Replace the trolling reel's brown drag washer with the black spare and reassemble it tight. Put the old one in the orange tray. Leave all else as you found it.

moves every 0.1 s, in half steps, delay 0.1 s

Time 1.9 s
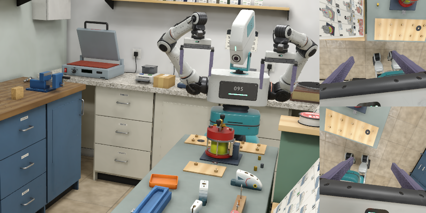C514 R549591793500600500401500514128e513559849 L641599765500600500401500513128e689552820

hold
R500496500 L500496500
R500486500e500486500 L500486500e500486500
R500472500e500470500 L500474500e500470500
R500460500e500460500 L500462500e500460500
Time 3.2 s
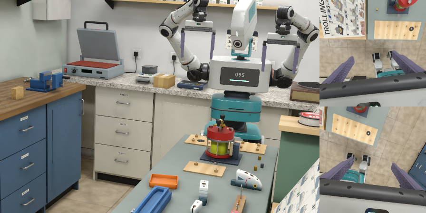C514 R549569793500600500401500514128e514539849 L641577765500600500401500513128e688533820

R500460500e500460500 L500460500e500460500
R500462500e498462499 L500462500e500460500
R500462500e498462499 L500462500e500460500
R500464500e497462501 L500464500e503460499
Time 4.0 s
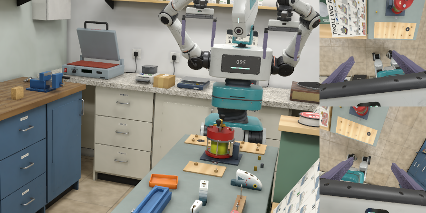C514 R549555793500600500401500514128e513523849 L641563765500600500401500513128e689517820

hold
hold
hold
B500500498
B500500494
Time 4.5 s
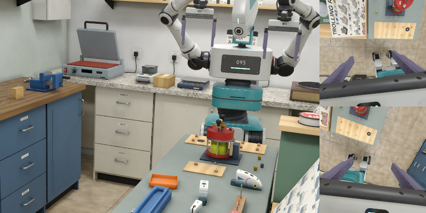C514 R549555793500600500401500514128e513523849 L641563765500600500401500513128e689517820

B500500489
B500500482
B500500476
R497500501 B500500471
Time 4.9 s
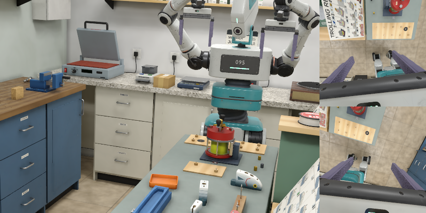C514 R545555796500600500402500518128e512523853 L637563764500600500402500518128e687517817

L497500501 B500500466
B500500460
B500500455
B500500450
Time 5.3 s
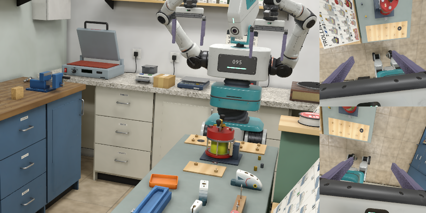C514 R536555805500600500404500529128e510523864 L623563763500600500404500529128e679517810

B500500445
B500500441
B500500437
B500500434
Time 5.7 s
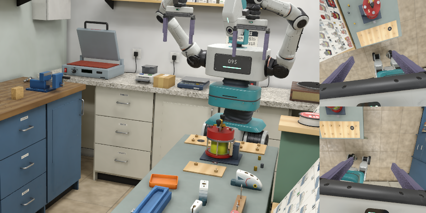C514 R524555820500600500411500545128e508523882 L603563764500600500411500545128e667517801

R499500502 B500500430
B500500427
B500500424
B500500422
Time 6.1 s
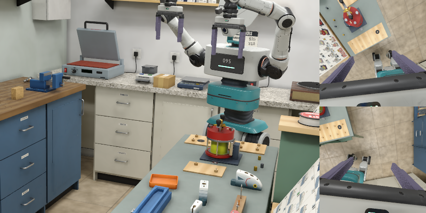C514 R513555842500600499423500564128e511523906 L578563769500600500423500563128e649517792

B500500420
L497500501 B500500419
B500500417
B500500417
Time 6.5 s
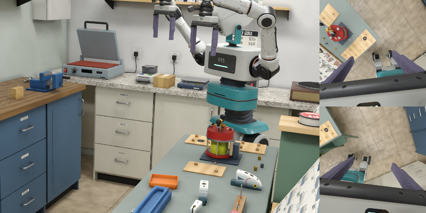C514 R507555869500600499441500581128e521523931 L551563783500600500441500581128e626517787

B500500417
B500500417
B500500417
B500500418
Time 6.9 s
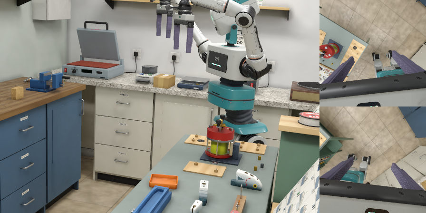C514 R508555898500600499464500593128e538523954 L528563803500600500464500593128e602517788

B500500419
B500500421
B500500424
B500500427
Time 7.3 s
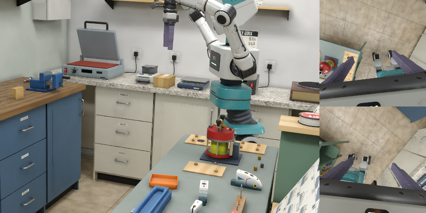C514 R516555924500600499488501599128e559523971 L512563827500600500488500599128e579517794

L501500498 B500500429
B500500432
B500500436
B500500440
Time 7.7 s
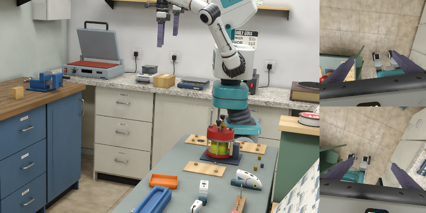C514 R528555945500600500510500600128e580523982 L504563851500600500509500600128e562517805

B500500445
B500500449
B500500454
R499500497 B500500459
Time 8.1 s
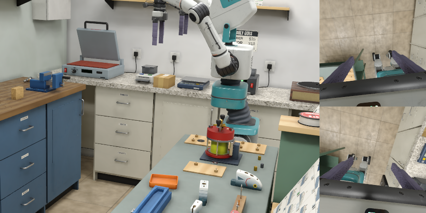C514 R540555959500600500526500597128e599523987 L500563870500600500526500597128e549517815

B500500464
L499500497 B500500469
B500500475
B500500481
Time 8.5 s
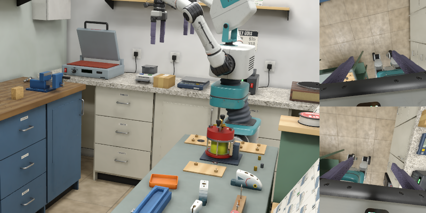C514 R549555966499600500536500593128e611523988 L500563883500600500536500593128e543517823

B500500487
R498500499 L501500498 B500500492
hold
hold
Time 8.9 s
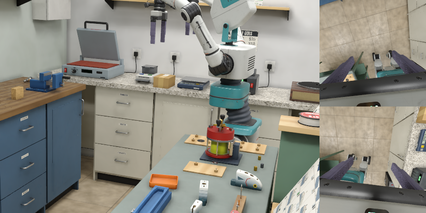C514 R552555968500600500540500592128e616523988 L500563887500600500539500592128e540517826

hold
B502500502
B506500506
B512500512
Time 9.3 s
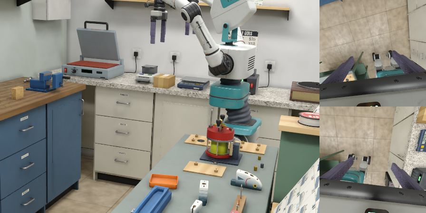C514 R551555968499600500539500592128e615523988 L500563886500600500539500592128e540517826

B518500517
B523501523
B528501528
R498500499 B532501533
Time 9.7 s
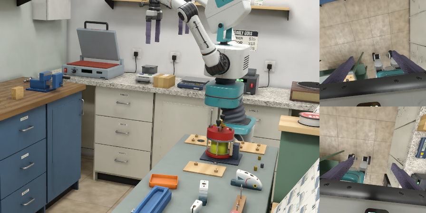C514 R538555967499600500534500594128e603523990 L492563882500600500533500594128e536517825

L498502499 B537501538
B542501543
R497500498 B546502547
L498500499 B550503551
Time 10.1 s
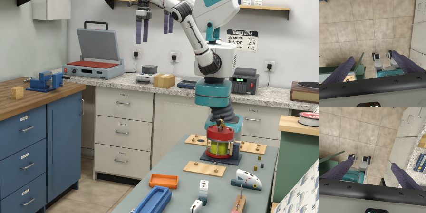C514 R512555963500600500522500598128e575523994 L476563873500600500521500598128e528517821

L499500497 B553503555
B557503558
B560503561
B563504564
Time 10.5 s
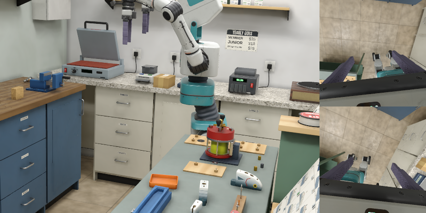C514 R475555951500600500504500600128e534523992 L456563856500600500504500600128e516517815

B566504567
R499500497 B568504570
B569505571
B570505572
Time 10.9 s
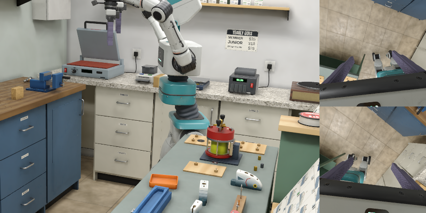C514 R435555928500600500483500599128e484523981 L436563832500600500483500599128e504517804

B571505573
B572505574
L501500498 B573505574
B572505574
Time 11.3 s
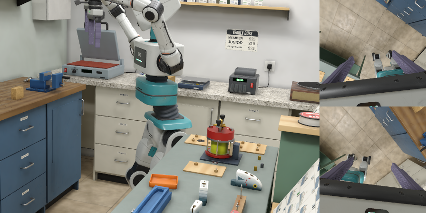C514 R398555895500600500461500592128e434523958 L421563801500600500461500592128e494517789

B571505574
B570504572
B569504571
B567504569
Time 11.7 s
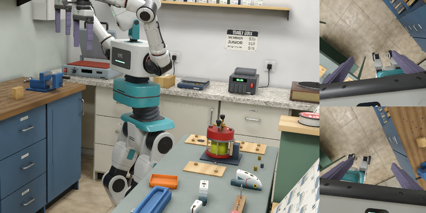C514 R370555854500600500442500581128e391523923 L414563768500600500441500581128e487517773

B565504567
B563504564
B560504561
B557503558
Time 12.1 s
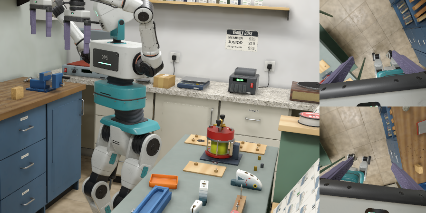C514 R353555813500600500426500567128e358523884 L413563737500600500426500567128e484517757

B553502554
B549502550
B545502546
B541502542
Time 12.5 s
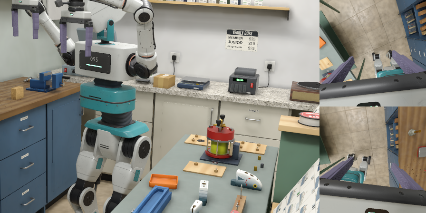C514 R345555777500600500416500554128e339523847 L417563713500600500416500554128e484517743

L500500500 B536501537
B531501532
B527500527
R501500503 L501498503 B522500522
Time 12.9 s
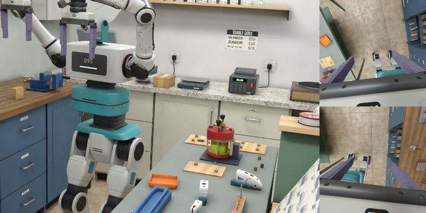C514 R344555753500600500411500545128e329523821 L422563697500600500411500545128e485517734

R499500502 B516500517
L498498503 B511500512
R499498504 B506500506
L499500502 B504500502
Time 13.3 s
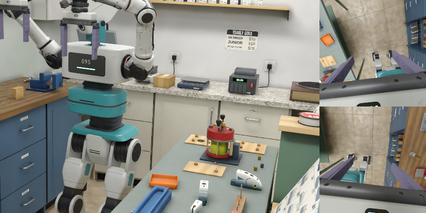C514 R344555743500600500409500541128e325523808 L425563691500600500409500540128e486517730

B510500501
B522500502
R499502494 B535500503
L498504492 B545500503
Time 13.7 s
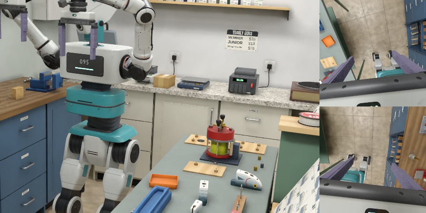C514 R341555738500600499408500540128e323523803 L423563686500600499408500540128e484517726

B552500504
B558501505
B562501505
B564500505
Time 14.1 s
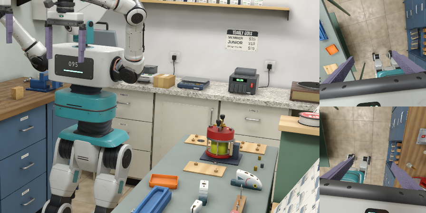C514 R334555718500600499408500539128e314523781 L416563666500600500408500539128e476517706

B563500505
B560500505
B555500505
B549500504
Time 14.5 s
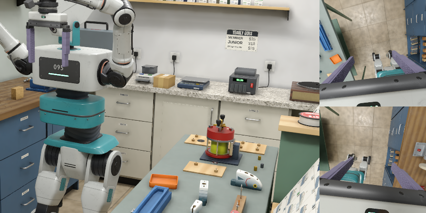C514 R323555687500600500407500538128e303523753 L406563637500600500407500537128e466517681

B540501503
B530501503
B518500502
B507499501
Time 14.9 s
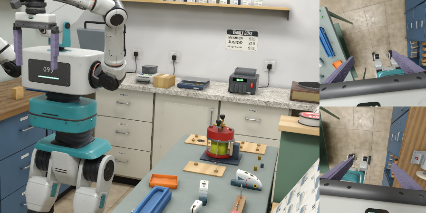C514 R318555670500600500407500537128e297523735 L401564621500600500407500536128e461517664

B501500503
B501500509
B503500516
B505500523
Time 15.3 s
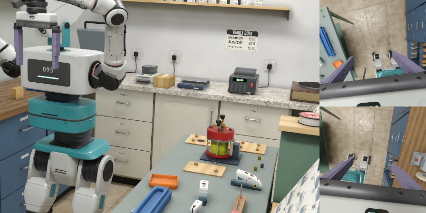C514 R319555668500600499406500535128e296523731 L403563621500600500406500535128e461517663

R499502497 B507500529
L502500501 B509500535
B510501541
R501500498 B510501546
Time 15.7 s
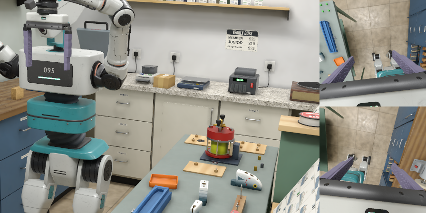C514 R324555659500600500404500527128e296523719 L412563619500600500404500527128e466517666

B511500551
B512500557
R500500500 L500500500 B513501562
B514501566
